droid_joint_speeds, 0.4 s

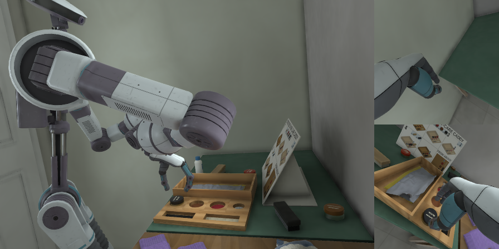R joints 71 42 -111 141 22 -112 139, 352 -131 90, 1 0 -100, 81 -59 0, 64, tips 21 16 153, 30 100 154, 5 100 154. L joints 20 43 -7 118 24 -88 39, 610 393 181, 0 0 -100, -95 -31 0, 0, tips 22 -44 153, 25 -72 155, 8 -54 93. Torso joints 560. Base. Camera 72 -1059 475, 36 92 -15, 92 -38 -13

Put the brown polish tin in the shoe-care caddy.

[0.40, 0.67, -0.20, 0.03, -0.20, 0.83, -0.76, 0.46, 0.000, 0.000, 0.000, 0.000, 0.000, 0.000, 0.000, 0.000, 0.000, 0.00, 0.00, 0.01, 0.00, 0.01, 0.00, 0.00, 1.00, 0.000, 0.000, 0.000, 0.000, 0.000, 0.000, 0.000, 0.000, 0.000, -0.002, 0.000, 0.000, 0.000]
